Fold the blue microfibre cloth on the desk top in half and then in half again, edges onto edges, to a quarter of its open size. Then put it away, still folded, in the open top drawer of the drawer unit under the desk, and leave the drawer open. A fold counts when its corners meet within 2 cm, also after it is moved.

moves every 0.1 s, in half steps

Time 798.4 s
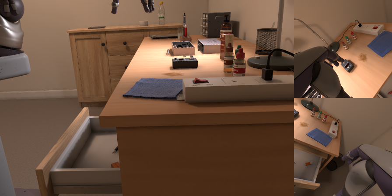C519 R417498393500600500593500463106t516488636i528615637m505616638r482616634 L488501480500600500407500537106t517512636i528385637m506384638r482384634

Li500501500r500501500
L501506483t500495501i500505501m500505500r500505500
L503514461500498500500i499506501r501506500
L505524435501496502500t500490501i499510500m500510500r501510500
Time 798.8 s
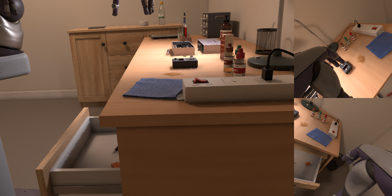C519 R417498393500600499593500463106t516488636i528615637m505616638r482616634 L489503475500600501407499536101t517507637i528391638m505389638r483389634

L506530414501496502500t500491500i499509500m500505500r501506500
L507536403498496501500t500490501i500504501m500502500r500505500
L507538403498496501500t499500500i500501500m500502500
L508538404500496500500t500497500i500505500m500508500r501507500
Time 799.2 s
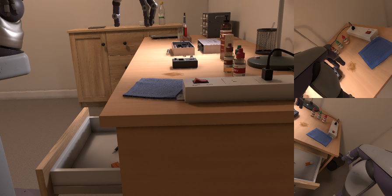C519 R417498393500600499593500463106t516488636i528615637m505616638r482616634 L490512454498600501406498533088t516500637i527397639m505394638r483395634

L507540405500496500500t500492499i499508499m500512500r501512500
L506542408498496501500i499510500m500512500r501512500
L506546408499496498500t500490500i499510500m500512500r501512500
L506546411499496498500t500489500i499511500m500512500r501512500
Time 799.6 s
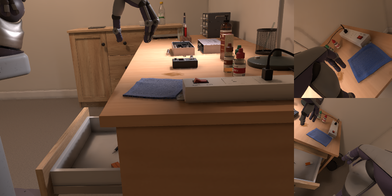C519 R417498393500600499593500463106t516488636i528615637m505616638r482616634 L492522433498600501405498530063t517489637i526409638m505409638r485410634

L506548414499496498500t500489500i499511500m500512500r501510500
L506550417499496498500t500491500i500505500m500505500r500505500
L505552422499496498500t500498500i500505500m500504500r500503500
L502544438497496497500t500498500
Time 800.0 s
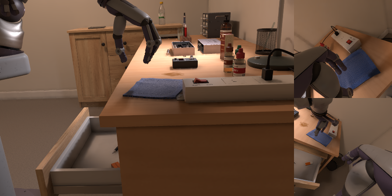C519 R417498393500600499593500463106t516488636i528615637m505616638r482616634 L493533416498600501404498526046t517480637i525418638m505418638r485418634

L502534456t500495499i500506499m500503499
L502520475t501486497i499510498m500505498
L501508489t500498500i500501500m500501500
Lt500503501i500497501m500499501
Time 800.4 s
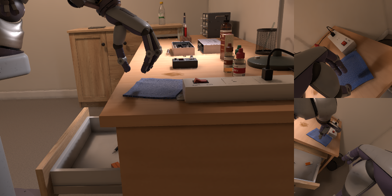C519 R417498393500600500593500463106t516488636i528615637m506616638r482616634 L493536411499600500403499526034t517472636i525424637m505421637r486419634

hold
L501500502i500497500
hold
Lt500501500
L501500502
hold
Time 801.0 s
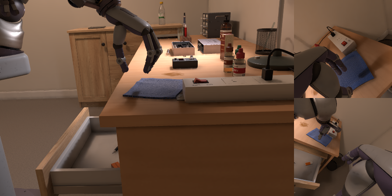C519 R417498393500600500593500463106t516488636i528615637m505616638r482616634 L493536411499600500403500526041t517477637i525419638m506420638r486419634

hold
L501504502500500497500
L501522507499502493500
L498542513498504491500
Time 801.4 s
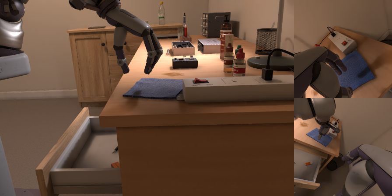C519 R417498393500600500593500463106t516488636i528615637m506616638r482616634 L494538412502600500404502527042t517478637i525419638m505420638r486419634

L498546510
L498540504497500497500
L500528503499500498500
L500518500
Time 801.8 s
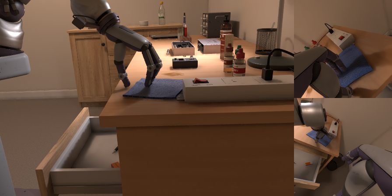C519 R417498393500600500593500463106t516488636i528615637m506616638r482616634 L494547413505600499404505528042t517478637i525419638m506420638r486419634

hold
hold
L500508500499500498500t500497500i500502500m500502500r500502500
L503506500499500496500t500495500r501506500
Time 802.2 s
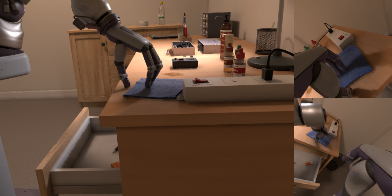C519 R417498393500600500593500463106t516488636i528615637m506616638r482616634 L494547413505600498404505528042t516479637i525420638m506420638r486419634

L504506499499500496500t501484498i499508499m500505499
L506508498499500496500t502478495i499510498m500506498r500505500
L507508499499500493500t503471491i499515496m500509497r500503500
L507504499499500493500t503473490i499516495m500511497r500504500
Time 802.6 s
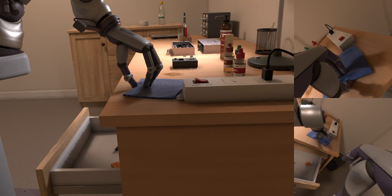C519 R417498393500600500593500463106t516488636i528615637m506616638r482616634 L495547413509600497404509528013t518458633i524431636m506427636r486426634

L504502499499500496500t502482493i499513496r500504500
L504500499499500496500t501489496i499510497m500506499r500505500
L504500499499500496500t501488495i499512496m500505499r500505500
L506502498499500496500t501487495i499514496m500506499r500505500
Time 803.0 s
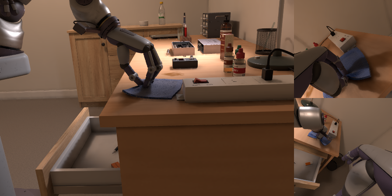C519 R417498393500600500593500463106t516488636i528615637m505616638r482616634 L496548413512599497405512528000t518450631i524434636m506434635r487431634

L506502498498500494500
L504502499t501486494i499515495m500506498r500503500
L504502499499500496500t502484493i499516494m500507498r500503500
L506502498499500496500
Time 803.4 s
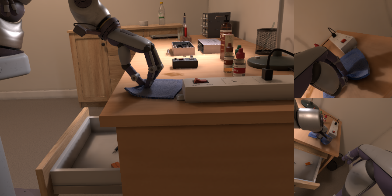C519 R417498393500600500593500463106t516488636i528615637m505616638r482616634 L497548412516599496405516528000t518450631i524434637m506436636r487436634

L502502499499500496500i499517494m500507498r500502500
L500502500t502483493r500502500
L500500500t502483492m500508497
L500496500500500503500t502482492i499518493r500502500
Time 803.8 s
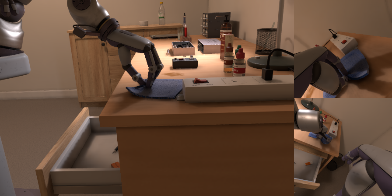C519 R417498393500600500593500463106t516488636i528615637m506616638r482616634 L498547412518598495406519527000t519450632i524434637m505436636r487438634

L491492502501500507500t502482491i498519493m500509497
L483488504503500510500t502481491
L471484509503500510500r500501500
L462482511503500510500t502480490i498519492m500509496r500502500
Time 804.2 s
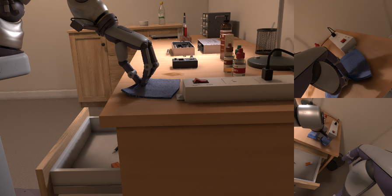C519 R417498393500600500593500463106t516488636i528615637m505616638r482616634 L494545413511599497405512528000t518451633i524435638m506437637r487439634

L462482511503500513500t502479490i498520492
L468484509503500513500
L481488508505500512500m500509496
L490492503503500510500r500501500
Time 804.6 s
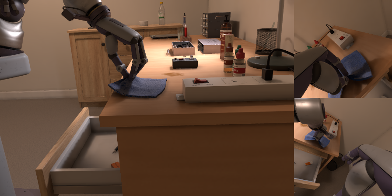C519 R417498393500600500593500463106t516488636i528615637m505616638r482616634 L487542415503600499404503528000t518451633i524435638m506438637r488441634

L496494501502500506500m500510496
Lt502478490
L500500500i498520492
Lm500510495r500501500
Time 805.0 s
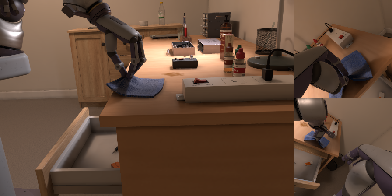C519 R417498393500600500593500463106t516488636i528615637m506616638r482616634 L486541416500600500404500528000t518450634i524436638m506438638r488442634

Lt502477489i498521492m500511495
Lr500501500
L509494498501500502500t502477488i498522491r500501500
L525482495501500504500t502476488m500512495r500501500
L540482492502500506500r500501500
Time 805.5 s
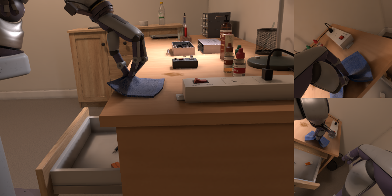C519 R417498393500600500593500463106t516488636i528615637m505616638r482616634 L488539415498600501404498528000t518451634i524436638m506438638r488443634

L553494489502500506500
L551512489501500504500t502475488i498522491m500512494r500501500
L536522493
L522524495t502474487r500501500
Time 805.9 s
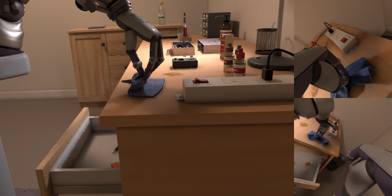C519 R417498393500600499593500463106t516488636i528615637m506616638r482616634 L498541413495600502404495528000t518451635i523437639m506439639r488444634

L510522497r500501500
L504518499t502477489i498520492m500511495r500499500
L504510499499500498500t500491496i499511496m500504497r500495500
L506504498497500497500t499506501i500501498m500498498r499493499
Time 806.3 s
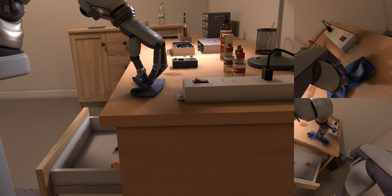C519 R417498393500600500593500463106t516488636i528615637m506616638r482616634 L500544413496600501404495528000t518451635i523437639m505439639r488443634

L506502498499500496500t498516502i501494499m500491499r499488500
L506500498t498512502i500497499m500496499r499493500
L504500499500500497500t498516502i501492501m500492501r499491500
L504500499499500496500i500496500m500497500r500495500
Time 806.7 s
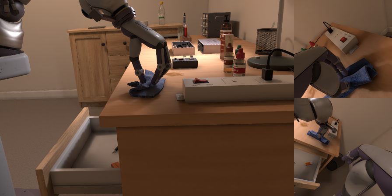C519 R417498393500600500593500463106t516488636i528615637m506616638r482616634 L501544412498600501404498528016t516465637i524433638m505432638r487433634

L506500498t500509500i501492500m500492500r499491500
L506500498499500498500t501501500i500497500m500497500r500496500
L506500498t501504500i501493500m500493500r499493500
L504490499m500495500
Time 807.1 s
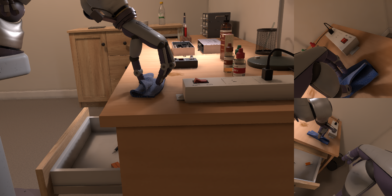C519 R417498393500600500593500463106t516488636i528615637m506616638r482616634 L503545412500600500404500528030t516472637i525426638m505426638r486425634

L503472500
L500462500500502500500t500502500i500498500m500498500r500498500
L500468500501506502500t500502500m500499500
L501474504504514507500t500504500i500496500m500497500r500496500
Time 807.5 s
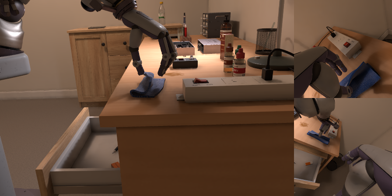C519 R417498393500600500593500463106t516488636i528615637m505616638r482616634 L503538412499600500405499530038t516476637i525422638m505421638r486421634

L501480504505524512500i500497500m500497500
L503484503506530513500t500504500i500496500m500496500r500496500
L504490505507532512500i500497500m500497500r500497500
L501490504506534510500t500504500i500496500m500496500r500496500
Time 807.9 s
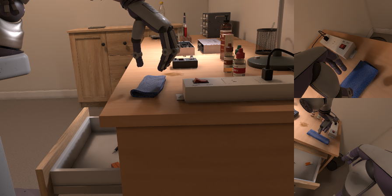C519 R417498393500600500593500463106t516488636i528615637m506616638r482616634 L503534413491599505413489549047t516480637i525417638m506417638r485416634

L500492506506534510500
L498496504508534509500t500503500i500497500m500497500
L498498504506536508500r500499500
L495498504504538505500i500499500
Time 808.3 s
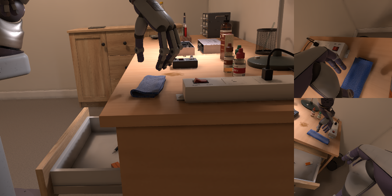C519 R417498393500600500593500463106t516488636i528615637m505616638r482616634 L503533414487598512429482568053t516483637i526414638m505413638r485413634

L497500505501538502500
L498502507500536500500
L498502507500536500500
L498500507500536500500
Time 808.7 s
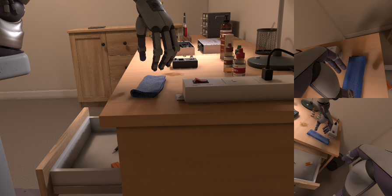C519 R417498393500600500593500463106t516488636i528615637m505616638r482616634 L503533415491598516451481585054t516483637i526413638m505413638r485413634

L498500507499536498500
L498502507497538500500
L498502507494536500500
L501502507494536500500
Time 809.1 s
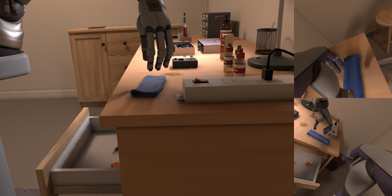C519 R417498393500600500593500463106t516488636i528615637m506616638r482616634 L503533417496599515476484596054t516483637i526413638m505413638r485413634

L499500508494536500500
L498502507492534499500
L499502508490534501500
L499504508490534501500
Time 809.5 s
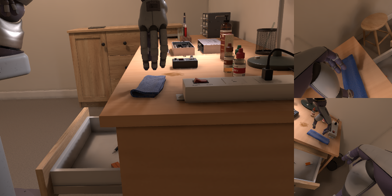C519 R417498393500600500593500463106t516488636i528615637m506616638r482616634 L503534418500599510502490599054t516483637i526413638m506413638r485413634

L501504507487534500500
L501504507487530503500
L501504507490526503500
L500504506494516502500
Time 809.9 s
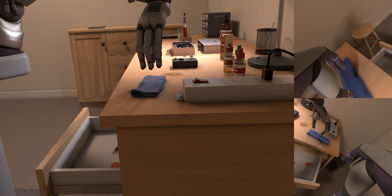C519 R417498393500600500593500463106t516488636i528615637m505616638r482616634 L503534419501600501525498597054t516483637i526413638m506413638r485413634

hold
hold
L500500500500500500500
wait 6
L498514479497492500500
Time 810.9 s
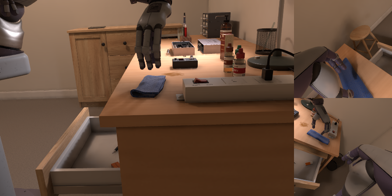C519 R417498393500600500593500463106t516488636i528615637m506616638r482616634 L503534420500600500528500596054t516483637i526413638m505413638r485413634

L495530463494486502500
L493538464494488502500
L498536476497492500500
L498532486
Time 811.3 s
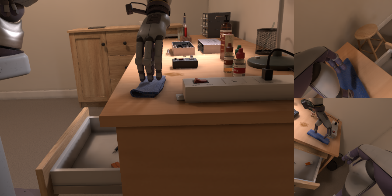C519 R417498393500600500593500463106t516488636i528615637m506616638r482616634 L502542412499600497519503598054t516483637i526413638m505413638r485413634

L499528496
L500520500
L500516500t500498500i500503500m500503500r500502500
L499510498t501494499m500502500r500505500
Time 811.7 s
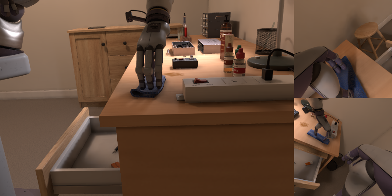C519 R417498393500600500593500463106t516488636i528615637m505616638r482616634 L502546412499600497519503598053t516483637i526414638m505413638r485413634

L499508496t501483497i499509499m500505499
L498508494t502471493i499515497m500508498r500504500
L498508494t503467491i499519496m500511497r500504500
L499506496t502475492i499516496m500511498r500505500
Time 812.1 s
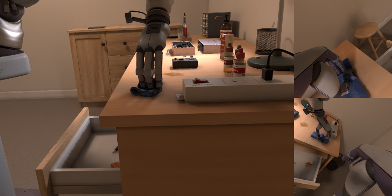C519 R417498393500600500593500463106t516488636i528615637m505616638r482616634 L501547411499600497519503598017t518458631i524428636m506422636r486419634

L499502496t501486496i499511498m500509499r501507500
L499502496t501492498i499509498m500507500r501507500
L499502493t501493498r501506500
L499504493t500494499m500505500r500506500
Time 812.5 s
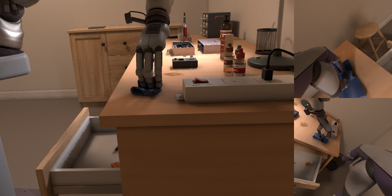C519 R417498393500600500593500463106t516488636i528615637m505616638r482616634 L501546409499600497519503598006t518453631i524431636m506429636r486427634

L499504496t500498500i500506499m500503500
Lt499502502i500503500m500501501r500503500
L499504498t499504503i500502501m500500501r500502500
Lt499506503i500500501r500502500
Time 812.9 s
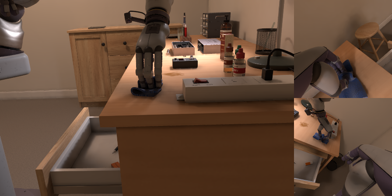C519 R417498393500600500593500463106t516488636i528615637m505616638r482616634 L501546409499600497519503598008t518456633i524432636m505431636r487432634

L500506500t499506502r500502500
Lr500503500
Lt499504502
hold
Lt500504501i500499501m500499501
Lr500499500
L500506500t500503501i500499501r500498500
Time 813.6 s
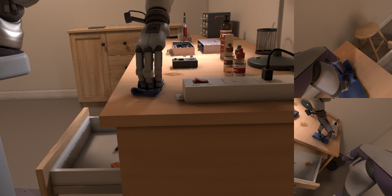C519 R417498393500600500593500463106t516488636i528615637m506616638r482616634 L501546408500600497519503598013t517461635i524432638m505431637r487435634

L499506498r500501500
Lt501489497i500506498m500503499
L499508498t502477491i499514495m500507497
Lt503470487i499518493m500509497
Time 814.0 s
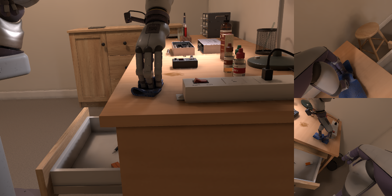C519 R417498393500600500593500463106t516488636i528615637m505616638r482616634 L501546408500600497519503598007t517457635i524434637m506433637r487435634

Lt503475488m500508497r500501500
hold
L500504500t503476488m500508497r500501500
L500502500t503475488i499517493r500501500
L498496501r500502500
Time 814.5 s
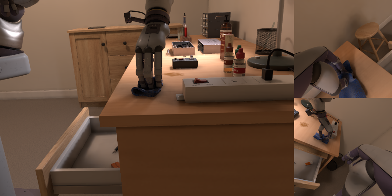C519 R417498393500600500593500463106t516488636i528615637m506616638r482616634 L501546408499600497519503598004t517455634i524435637m505434636r487437634

L498488501m500508497
L500472500493498501500i499518493
L500458500484500503500
L501454502477500507500t503475488m500508497
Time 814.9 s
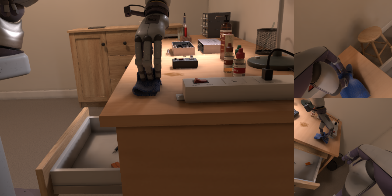C519 R417498393500600500593500463106t516488636i528615637m505616638r482616634 L501539407498599489519511598004t517455634i524435637m506434637r487438634

L502458499471500506500
L500462497468500506500
L498468494467500507500t503475488m500509496r500501500
L499476493470500507500
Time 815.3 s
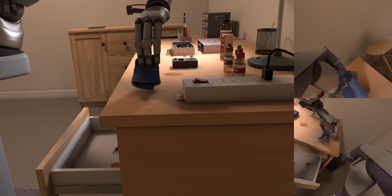C519 R417498393500600500593500463106t516488636i528615637m505616638r482616634 L500531406494594466517535592003t517454634i524434637m506434637r487438634

L500482494474500506500
L500492497484500503500
hold
hold
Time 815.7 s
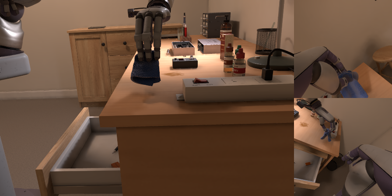C519 R417498393500600500593500463106t516488636i528615637m505616638r482616634 L500529405492590457517544588003t517453634i524434638m506434637r487439634

hold
hold
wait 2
L498502491490500503500
L496504485478500505500
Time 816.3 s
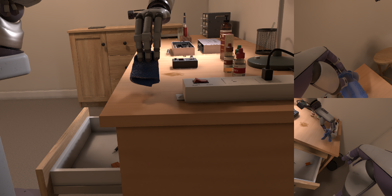C519 R417498393500600500593500463106t516488636i528615637m506616638r482616634 L500530403491587452516549586003t517453634i524434638m506434637r487439634

L497506487471500506500
L497506487467500507500
L501510492468500506500i498520492
L500510500473500505500
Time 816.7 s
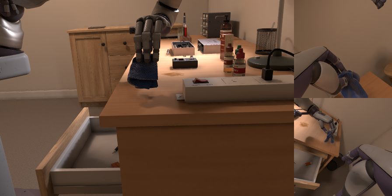C519 R417498393500600500593500463106t516488636i528615637m505616638r482616634 L500531400487574434514567573002t517452634i524433638m505434638r487439634

L504514520484500503500
L509518542
L512520558
L511520566506500500500
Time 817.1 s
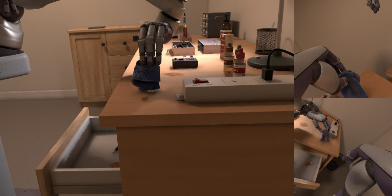C519 R417498393500600500593500463106t516488636i528615637m506616638r482616634 L501535410487571431513570570002t517452633i524433638m506433638r487439634

L511518566513500497500
L513518562519500495500
L512520558520500496500
L510522552521502498500
